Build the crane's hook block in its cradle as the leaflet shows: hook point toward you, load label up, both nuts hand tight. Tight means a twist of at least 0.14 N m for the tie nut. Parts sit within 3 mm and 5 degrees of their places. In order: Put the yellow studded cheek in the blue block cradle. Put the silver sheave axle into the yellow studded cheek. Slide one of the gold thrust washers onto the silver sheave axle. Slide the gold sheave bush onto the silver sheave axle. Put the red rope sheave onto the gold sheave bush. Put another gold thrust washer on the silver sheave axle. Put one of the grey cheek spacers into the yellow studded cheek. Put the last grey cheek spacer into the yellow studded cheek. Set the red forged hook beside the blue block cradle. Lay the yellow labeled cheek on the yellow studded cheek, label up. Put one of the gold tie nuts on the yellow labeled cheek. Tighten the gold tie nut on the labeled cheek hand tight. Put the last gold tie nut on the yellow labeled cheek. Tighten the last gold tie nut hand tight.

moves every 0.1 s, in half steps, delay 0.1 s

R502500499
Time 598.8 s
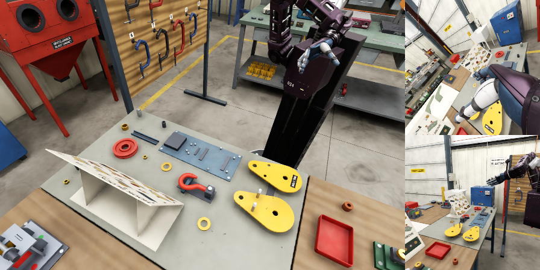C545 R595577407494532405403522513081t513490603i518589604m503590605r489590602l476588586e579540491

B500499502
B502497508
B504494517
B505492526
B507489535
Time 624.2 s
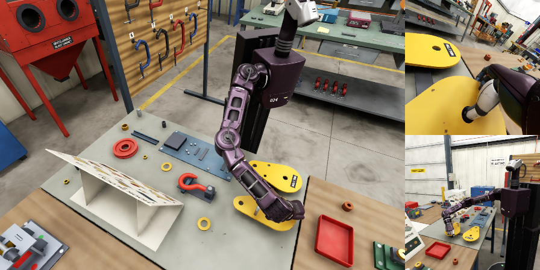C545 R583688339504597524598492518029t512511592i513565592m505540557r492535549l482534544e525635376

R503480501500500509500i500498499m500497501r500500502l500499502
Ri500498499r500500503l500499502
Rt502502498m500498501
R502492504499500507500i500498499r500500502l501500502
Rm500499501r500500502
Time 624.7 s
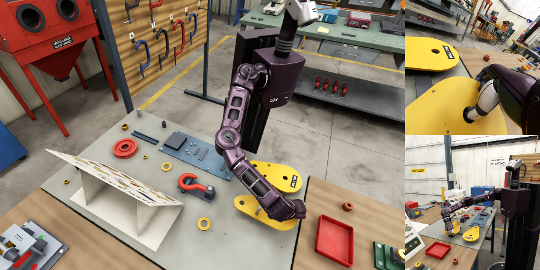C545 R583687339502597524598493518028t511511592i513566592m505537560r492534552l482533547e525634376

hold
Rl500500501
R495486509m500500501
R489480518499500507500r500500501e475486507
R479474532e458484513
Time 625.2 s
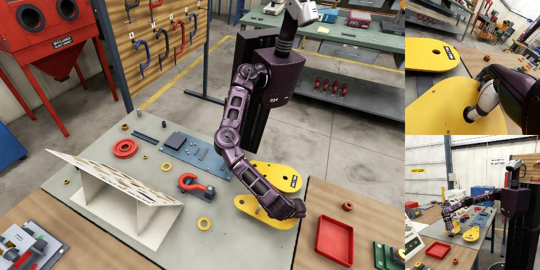C545 R582686340502597524598494518027t511511592i513566592m505537560r492534553l482533549e522633377

R471474542498502505500e443480520
R461476553500506504500e428480531
R453480566500508504500e418480542
R443484577499510503500e409480555
R439488583501510502500e410476564
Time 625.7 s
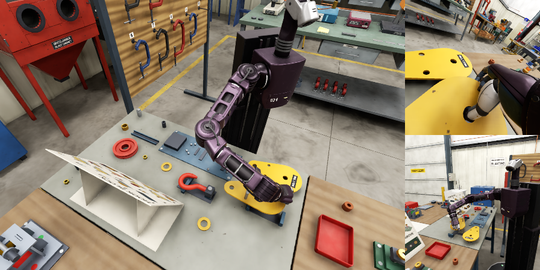C545 R572682354504597522599493512027t511511592i513566592m505537561r492534554l482533549e502629386

R437490587501510502500e416474570
R438492586501510502500e421470576
R437494587499512503500e426466583
R437494587499512503500e432458587
R436494585499510503500e443450586
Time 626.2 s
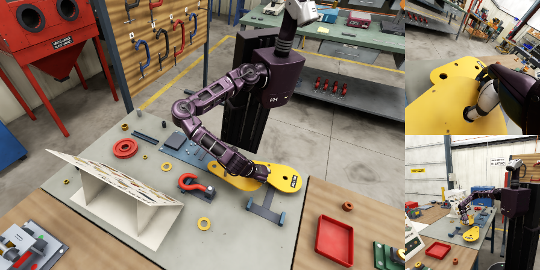C545 R555681376510597520599489502027t511511592i513566592m505537560r492534554l482533549e482621407

R436496585501510502500
R437502587501510502500
R439508583501510502500
R446518574500508504500
R456524558501506506500e489474547
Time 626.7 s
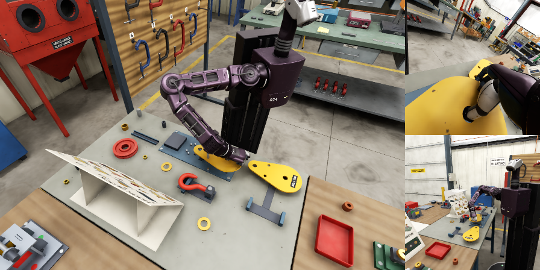C545 R540684397515597518599486493027t511511592i513566592m505536560r492534554l482533549e473607427

R471522538503502505500
R483514521
R492508510
hold
hold
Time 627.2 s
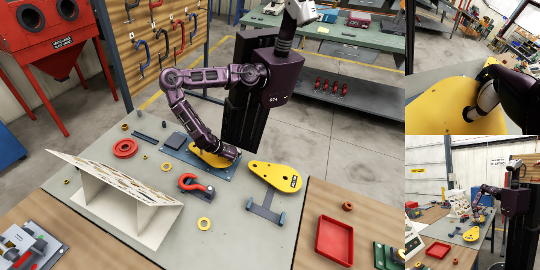C545 R535689402516597518599485492027t511511592i513566592m505536560r492534554l482533549e473607430

hold
R499494503
R495494504
R495494503503498507500
R495496503
R496506502503498505500
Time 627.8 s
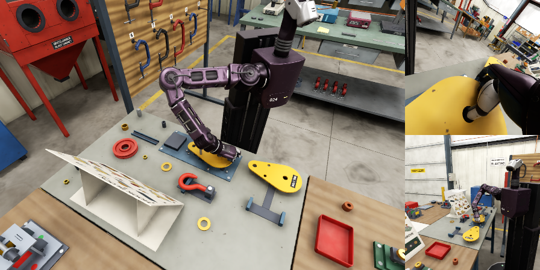C545 R534689403515597519599486493027t511511592i513566592m505536560r492534554l482533549e473607430

R499514503
R501512502
R500508500
R500504500
R500504500
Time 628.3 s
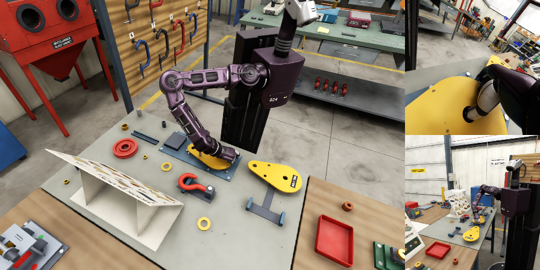C545 R534693403515597520599486493027t511511592i513566592m505536560r492534554l482533549e473609428

hold
hold
hold
R497496503
hold
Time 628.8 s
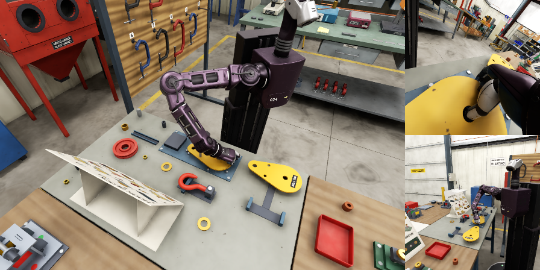C545 R534694403514597520599487493027t512512592i513566592m505537560r492534554l482533549e473609428

R496494502
R497494499
R499494498
R502494499
R504494500
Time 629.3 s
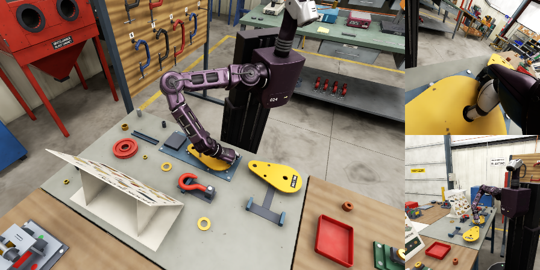C545 R534694403514597520599487493027t512512592i513566592m505537560r492534554l482533549e473609428

R505494502
R504494505
R503494505
R500494504
R497494503
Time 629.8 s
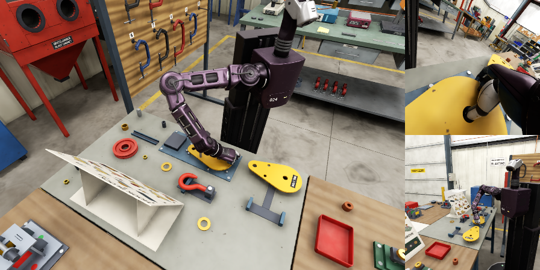C545 R535694403515597520599486493027t511511592i513566592m505536560r492534554l482533549e473609428

R494494501
hold
hold
R498494501
R500494500
hold
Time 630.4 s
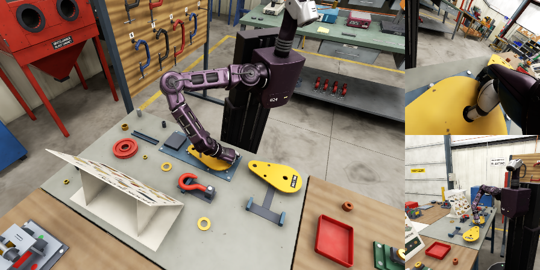C545 R534694403515597520599486493027t511511592i513566592m505537561r492534554l482533549e473609428

hold
R499500503500500500500t502501499i500499500
R499498503t502497502i500503503m500500501r500500501l500500501
R496494502t502493506i500508507m500500502
R495492503t502491506i500509506
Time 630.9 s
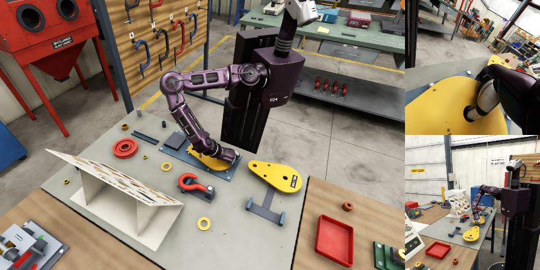C545 R534694403517597519599484493028t511512593i513569594m505537561r492534555l482533549e473609428

R495492503t502489505
R494494501t502488503
R495496498t502488501
R495494498t502487500
R496490500t501487499
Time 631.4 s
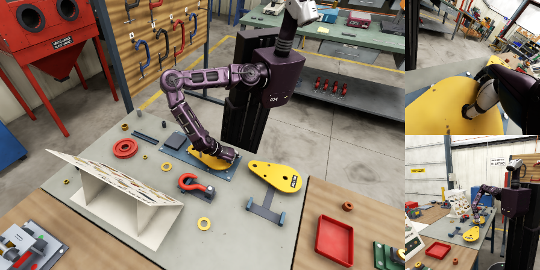C545 R533692403516597520599485493037t512507600i513576599m505537562r492534555l482533550e473608429

R496482502t501488498
R499464503
R501448502t502498499
R503426501t501503500
R504416498t500506500
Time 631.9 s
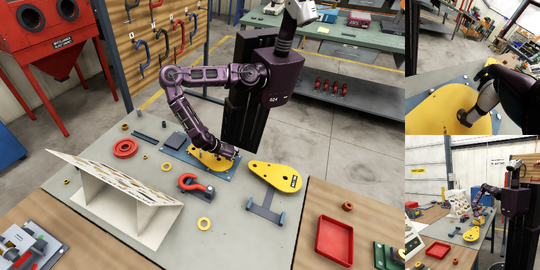C545 R532683403515597519599486493048t513496598i513576599m505537562r492534555l482533550e472602436

R502418499t500505500
R502430499
R503448501
R502466499
R504482498t499501500
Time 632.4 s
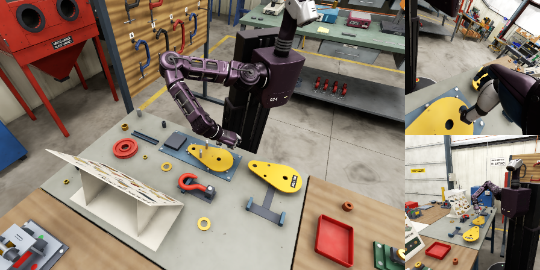C545 R532666403515597519599486493042t513502598i513576599m505537562r492534555l482533550e472596443

R504492498
hold
hold
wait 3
R503500497
hold
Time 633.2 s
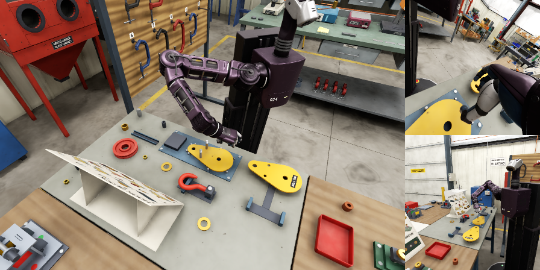C545 R532664403515597520599486493041t512503598i513576599m505537562r492534555l482533550e472596443

R504500498
hold
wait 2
B500500496
B501501488
B502501478
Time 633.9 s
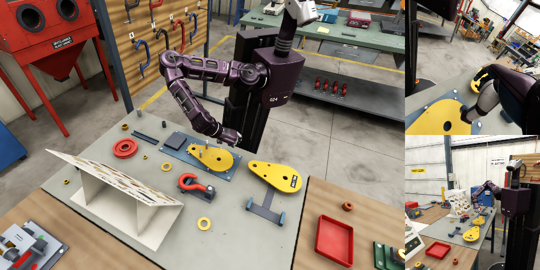C545 R532664403516597519599486492041t512503598i513576599m505537562r492534555l482533550e472597445

B502502469
B503502460
B504502452
B504502443
B504503437
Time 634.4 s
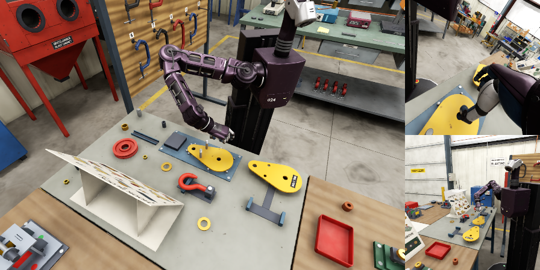C545 R523664410518597517596486477041t512503598i513576599m505537562r492534555l482533550e470596461

B505504432
B506504426
B506504421
B506504419
B506504416
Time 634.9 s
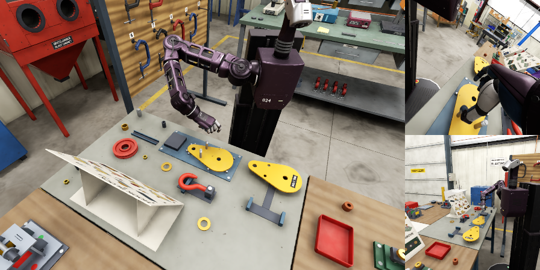C545 R510664426522597511586486452041t512503598i513576599m505537562r492534555l482533550e473596489

R502500499 B506504415
B506504414
B506504415
B506504417
B506504421
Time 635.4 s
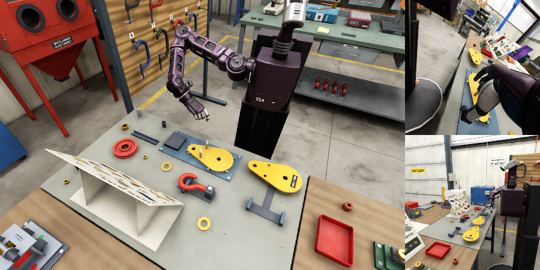C545 R501664448525597504568486428041t512503598i513576599m505537562r492534555l482533550e485597519

B506504425
B506503430
B505503435
B504503441
B503503449
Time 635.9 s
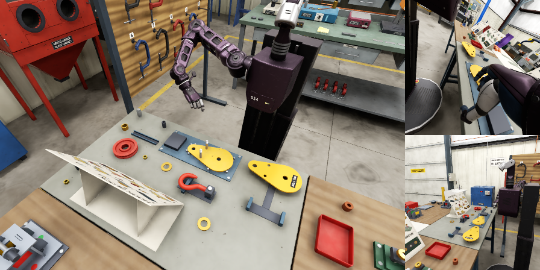C545 R499665466525597498548486413041t512503598i513576599m505537562r492534555l482533550e501597539

B503502456
B503502465
B502501474
B501501483
hold
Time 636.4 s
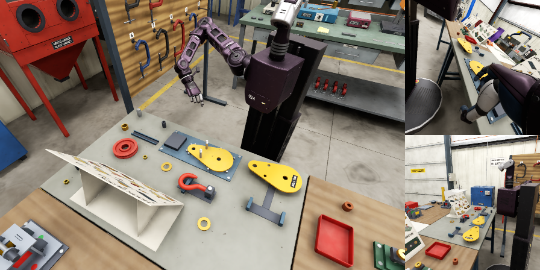C545 R500665475524597495537486408041t512503598i513576599m505537562r492534555l482533550e510597547

hold
hold
hold
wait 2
Rt500499502i500502502m500500503
Rt501495504i502506504m499503517
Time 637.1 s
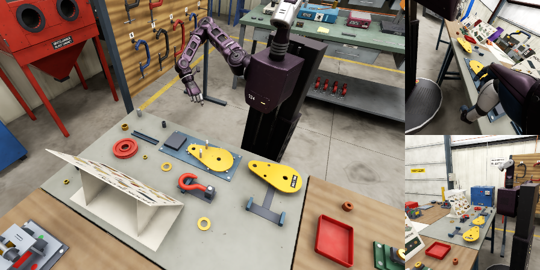C545 R500665475524597495537486408041t512503598i513576599m505537563r492534555l482533550e510597547

Rt502491505i505509505m499516534
Rt501491504i505509503m500542537
Rt501493501i505505501m501543523
Rt499496500i503502500m501535507
Rm501518500
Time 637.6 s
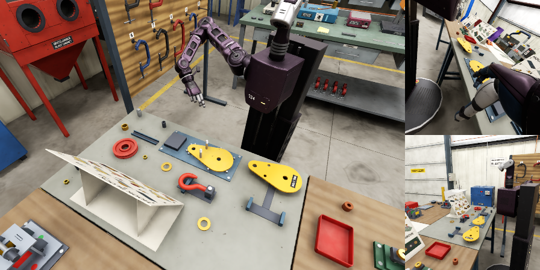C545 R500665475524597495537486408080t514491604i519589604m505577606r492534555l482533550e510597547

hold
R497500499t500505501i500496501m500495500
R476498500502504499500t500516501i500488501m500488500
R449494504501510497500t500515501i500487501m500488500
R420494508504522494500t500512500i500489500m500488500
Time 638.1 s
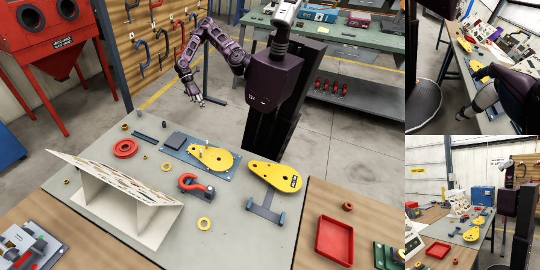C545 R497664476525597495535486407067t513500605i520580606m505580605r492534555l482533550e509597547

R401494511507536490500t500505500i500490500m500488500
R398494512508548490500t500506500i500496500m500495500
R398496512508552488500i500496500m500496500
R398498512507554486500i500499500
R398498512506554484500t501517497i499491499m500490498r500500499l500500499
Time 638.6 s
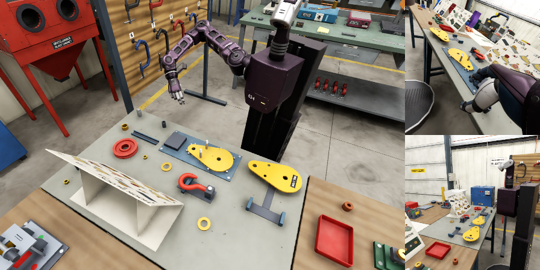C545 R472663479531594489499489401045t513511605i520569606m505568605r492534555l482533550e503601544

R398498512504554485500t500505499i500497499m500497499r500499500l500499500
R398502514502554486500t499497500i501500500m500502500
R398504514500554485500i501503500r500500501l500500501
R398506514500554485500
R398512514498554486500
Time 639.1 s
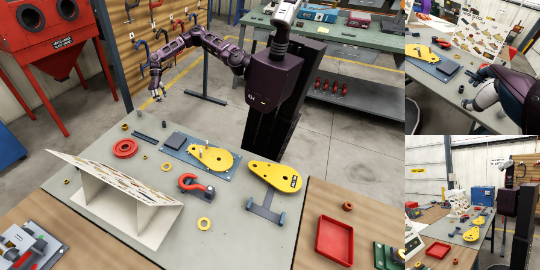C545 R446663482537589474453494412041t512513604i520566605m505567605r492534555l482533550e496606539

R400518513496554486500t500499500
R403526514494554487500
R407530512494550487500
R417532512496538491500
R431530508497528495500
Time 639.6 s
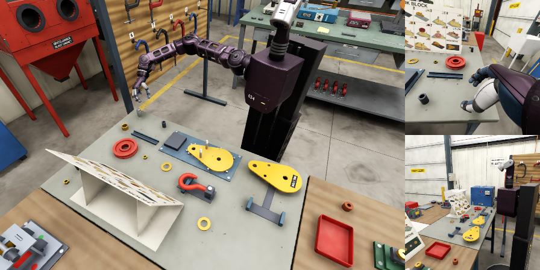C545 R420668486532583454419499441042t512512604i520567605m505567605r492534556l482533550e486616529

R452522505499516498500
R470514503500508500500
R485508500
hold
R499500498
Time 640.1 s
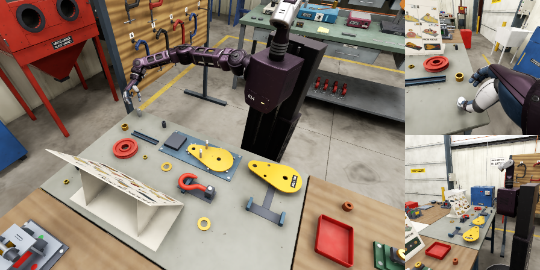C545 R410673487529582450413500450042t512512604i520567605m505567605r492534556l482533550e481622522

hold
hold
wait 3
R504498500
hold
R504496500
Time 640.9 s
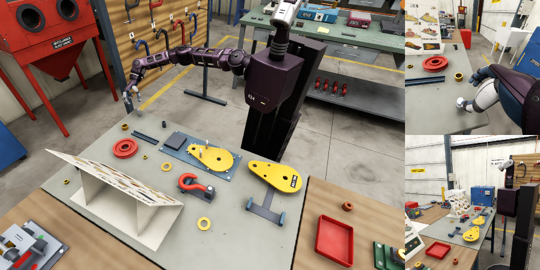C545 R410673487529582451413500450042t512512604i520567605m505567605r492534556l482533550e481622522

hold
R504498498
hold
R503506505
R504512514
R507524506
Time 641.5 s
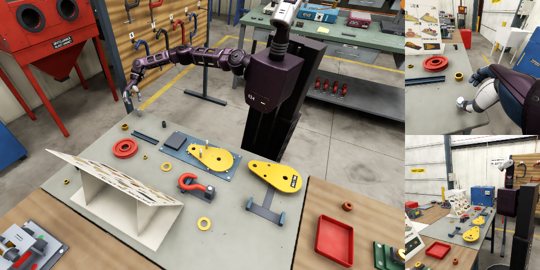C545 R410674488529582450413500450042t512512604i520567605m505567605r492534556l482533550e481623522

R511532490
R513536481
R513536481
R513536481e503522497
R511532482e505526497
